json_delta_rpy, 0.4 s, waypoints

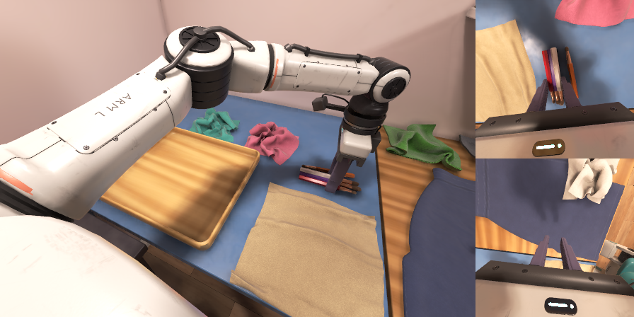R 476 -229 111, 0 0 -100, -99 -12 0, 30. L 554 17 14, 0 0 -100, 99 15 0, 33. Base. Head 32 42. Camera 141 44 398, 63 39 -67, 53 -85 0

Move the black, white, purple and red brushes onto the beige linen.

{"right": {"position": {"x": -0.3, "y": 0.2, "z": 0.1}}, "left": {"position": {"x": -9.2, "y": -0.7, "z": 10.2}, "grip": 0.24}, "head": {"pan": 0.2, "tilt": 0.0}}
